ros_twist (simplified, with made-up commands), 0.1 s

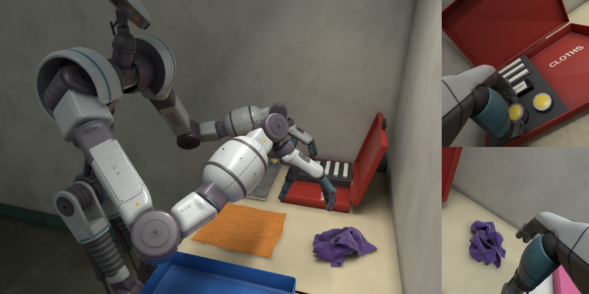R 695 -16 209, 0 0 -100, 100 0 0, 119, tips 21 -14 152, 30 130 154, 6 130 155. L 608 598 67, 4 0 -100, -100 -1 -4, 34, tips 21 -32 153, 30 -87 154, 6 -85 154. Base. Camera 785 -1063 802, -30 87 -38, 94 33 0

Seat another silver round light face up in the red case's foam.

right_twist: {linear: {x: 0.000, y: 0.000, z: 0.000}, angular: {x: 0.00, y: 0.00, z: 0.00}}
right_gripper: {position: 0.119}
right_thumb: {thumb_x: 0.000, thumb_y: 0.000, thumb_z: 0.000}
right_index: {index_x: 0.000, index_y: 0.000, index_z: 0.000}
right_middle: {middle_x: 0.000, middle_y: 0.000, middle_z: 0.000}
left_twist: {linear: {x: 0.000, y: 0.002, z: -0.022}, angular: {x: 0.00, y: 0.00, z: 0.00}}
left_gripper: {position: 0.019}
left_thumb: {thumb_x: 0.000, thumb_y: 0.000, thumb_z: 0.000}
left_index: {index_x: 0.000, index_y: 0.000, index_z: 0.000}
left_middle: {middle_x: 0.000, middle_y: 0.000, middle_z: 0.000}
cmd_vel: {linear: {x: 0.000, y: 0.000}, angular: {z: 0.00}}
